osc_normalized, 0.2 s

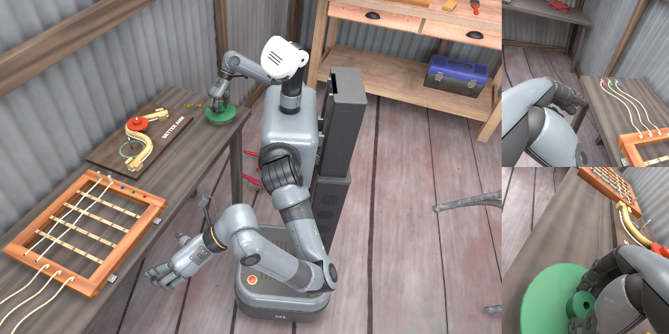R 342 -409 53, -1 0 -100, 57 82 0, 30, tips 17 23 123, 26 69 124, 6 70 124, -13 41 58. L 334 480 276, 70 -35 -63, -35 -93 13, 96, tips 17 13 122, 29 -106 123, 6 -107 125, -18 -107 121. Base. Camera 90 928 1077, 6 -69 -72, -100 -9 1

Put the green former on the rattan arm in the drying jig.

[-0.001, 0.000, 0.049, 0.000, 0.000, 0.000, 0.68, 0.000, 0.006, 0.000, 0.000, -0.007, -0.006, 0.000, -0.007, 0.001, -0.001, 0.005, -0.010, 0.000, 0.000, 0.000, 0.000, 0.000, 0.000, -1.00, 0.000, 0.000, 0.000, 0.000, 0.000, 0.000, 0.000, 0.000, 0.000, 0.000, 0.000, 0.000, 0.000, 0.000, 0.000]
